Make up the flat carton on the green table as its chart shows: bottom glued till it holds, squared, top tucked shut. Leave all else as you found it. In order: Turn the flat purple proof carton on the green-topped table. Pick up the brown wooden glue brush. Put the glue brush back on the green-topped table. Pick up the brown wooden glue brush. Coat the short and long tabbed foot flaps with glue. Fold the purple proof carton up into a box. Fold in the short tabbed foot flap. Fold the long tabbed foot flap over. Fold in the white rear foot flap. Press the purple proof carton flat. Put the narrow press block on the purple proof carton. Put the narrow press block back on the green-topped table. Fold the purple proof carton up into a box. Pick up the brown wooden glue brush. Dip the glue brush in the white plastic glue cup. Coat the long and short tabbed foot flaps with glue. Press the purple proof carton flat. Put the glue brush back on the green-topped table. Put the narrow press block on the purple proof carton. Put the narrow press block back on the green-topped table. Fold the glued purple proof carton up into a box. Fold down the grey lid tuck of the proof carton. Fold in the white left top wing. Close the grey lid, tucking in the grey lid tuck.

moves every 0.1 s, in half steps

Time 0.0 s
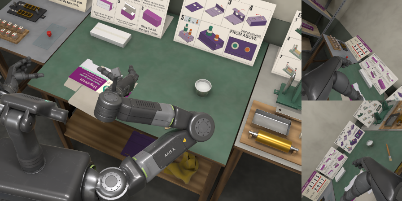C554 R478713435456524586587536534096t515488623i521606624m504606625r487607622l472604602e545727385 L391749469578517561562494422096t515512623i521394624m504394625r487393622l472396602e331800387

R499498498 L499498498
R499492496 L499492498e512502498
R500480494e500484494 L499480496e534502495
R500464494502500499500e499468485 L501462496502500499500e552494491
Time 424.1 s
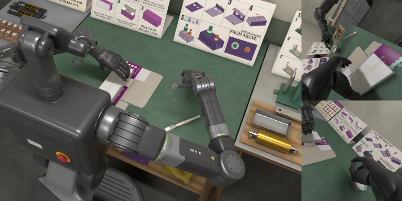C554 R548770461493598519497481598000t532578595i529610621m505540564r490538559l478537554e565734351 L468776484512597523411500546096t515512623i521394624m504394626r487393622l472396602e367740476

hold
hold
hold
hold
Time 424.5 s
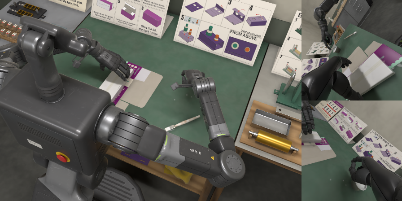C554 R548770461493598519497481598000t532578595i529610621m505540564r490538559l478537554e565734351 L468776484512597523411500546096t515512623i521394624m504394626r487393622l472396602e367740476

hold
hold
hold
hold
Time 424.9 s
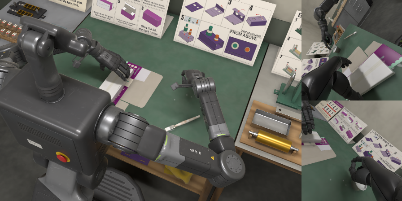C554 R548770461493598519497481598000t532578595i529610621m505540564r490538559l478537554e565734351 L468776484512597523411500546096t515512623i521394624m504394626r487393622l472396602e367740476

hold
hold
hold
hold
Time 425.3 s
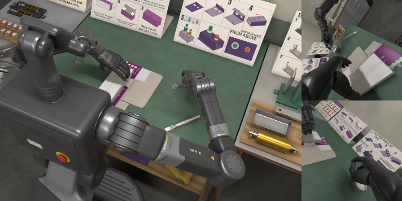C554 R548770461493598519497481598000t532578595i529610621m505540564r490538559l478537554e565734351 L468776484512597523411500546096t515512623i521394624m504394626r487393622l472396602e367740476

hold
hold
hold
hold
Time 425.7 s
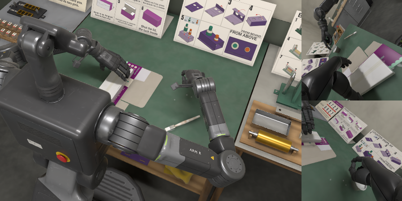C554 R548770461493598519497481598000t532578595i529610621m505540564r490538559l478537554e565734351 L468776484512597523411500546096t515512623i521394624m504394626r487393622l472396602e367740476

hold
hold
hold
hold
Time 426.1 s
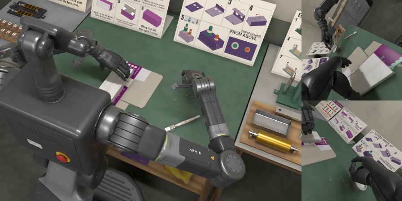C554 R548770461493598519497481598000t532578595i529610621m505540564r490538559l478537554e565734351 L468776484512597523411500546096t515512623i521394624m504394626r487393622l472396602e367740476

hold
hold
hold
hold
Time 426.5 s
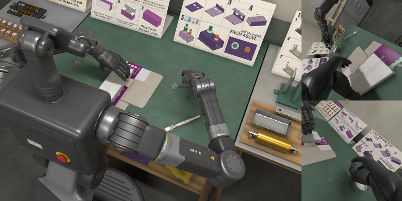C554 R548770461493598519497481598000t532578595i529610621m505540564r490538559l478537554e565734351 L468776484512597523411500546096t515512623i521394624m504394626r487393622l472396602e367740476

hold
hold
hold
hold
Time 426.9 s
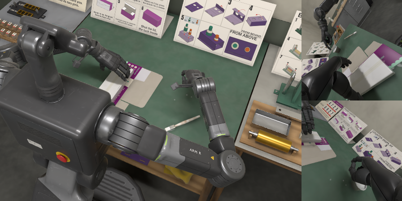C554 R548770461493598519497481598000t532578595i529610621m505540564r490538559l478537554e565734351 L468776484512597523411500546096t515512623i521394624m504394626r487393622l472396602e367740476

hold
hold
hold
hold
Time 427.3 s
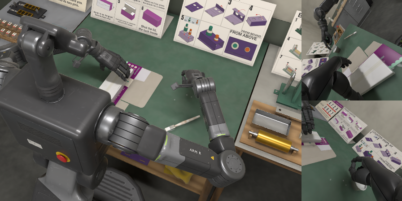C554 R548770461493598519497481598000t532578595i529610621m505540564r490538559l478537554e565734351 L468776484512597523411500546096t515512623i521394624m504394626r487393622l472396602e367740476

hold
hold
hold
hold
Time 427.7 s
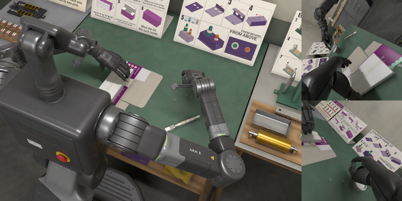C554 R548770461493598519497481598000t532578595i529610621m505540564r490538559l478537554e565734351 L468776484512597523411500546096t515512623i521394624m504394626r487393622l472396602e367740476

hold
hold
hold
hold
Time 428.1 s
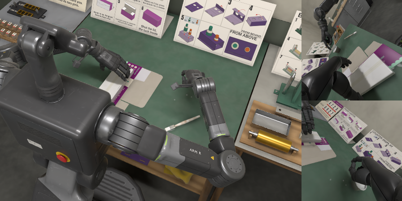C554 R548770461493598519497481598000t532578595i529610621m505540564r490538559l478537554e565734351 L468776484512597523411500546096t515512623i521394624m504394626r487393622l472396602e367740476

hold
hold
hold
hold
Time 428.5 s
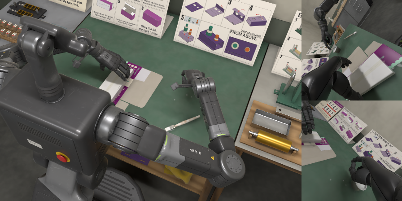C554 R548770461493598519497481598000t532578595i529610621m505540564r490538559l478537554e565734351 L468776484512597523411500546096t515512623i521394624m504394626r487393622l472396602e367740476

hold
hold
hold
hold
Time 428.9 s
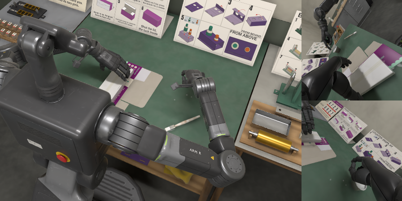C554 R548770461493598519497481598000t532578595i529610621m505540564r490538559l478537554e565734351 L468776484512597523411500546096t515512623i521394624m504394626r487393622l472396602e367740476

hold
hold
hold
hold
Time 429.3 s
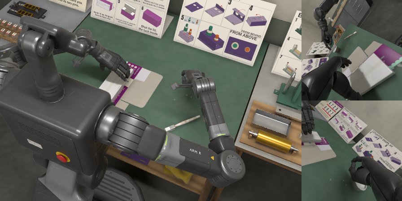C554 R548770461493598519497481598000t532578595i529610621m505540564r490538559l478537554e565734351 L468776484512597523411500546096t515512623i521394624m504394626r487393622l472396602e367740476

hold
hold
hold
hold
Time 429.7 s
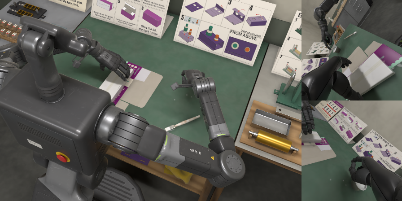C554 R548770461493598519497481598000t532578595i529610621m505540564r490538559l478537554e565734351 L468776484512597523411500546096t515512623i521394624m504394626r487393622l472396602e367740476

hold
hold
hold
hold
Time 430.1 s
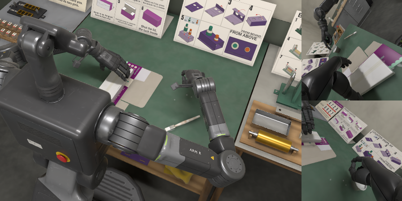C554 R548770461493598519497481598000t532578595i529610621m505540564r490538559l478537554e565734351 L468776484512597523411500546096t515512623i521394624m504394626r487393622l472396602e367740476

hold
hold
hold
hold
